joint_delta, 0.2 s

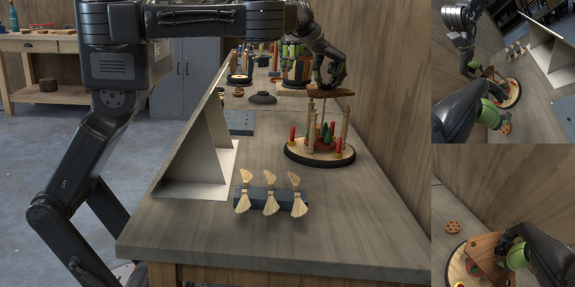R joints 92 -1 -91 73 -122 70 -112, 558 133 224, 1 4 -100, 97 23 2, 19, tips 15 29 125, 24 62 126, 6 64 125, -10 42 58, -21 41 52. L joints 86 71 -80 97 119 -74 -54, 443 301 244, 0 0 -100, -22 98 0, 27, tips 15 -26 125, 24 -67 125, 7 -68 126, -10 -40 66, -22 -39 59. Torso joints 451. Base. Camera 362 -1007 464, -11 93 -36, 99 12 1

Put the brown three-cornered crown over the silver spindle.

R482507486509482486514485t501508498i499494499m500498499r500500500l500500500 L500500500500500500500501t500500500i500499500m500500500r500500500l500500499 B500500500
